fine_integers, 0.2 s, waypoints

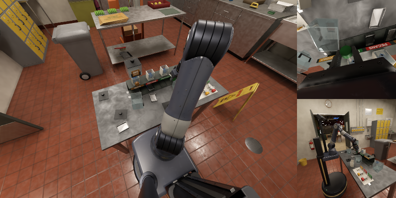R 454 -290 186, 33 1 -94, -3 100 0, 35. Base. Head -24 56. Camera 6 125 751, 51 -22 -83, -40 -92 0
45400,-29006,18605,-487,28047,71,3474,0,0,0,-4106,9806

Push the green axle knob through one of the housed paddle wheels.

48089,-28313,17345,-498,28072,163,3164,-10,5,1,-4096,9804
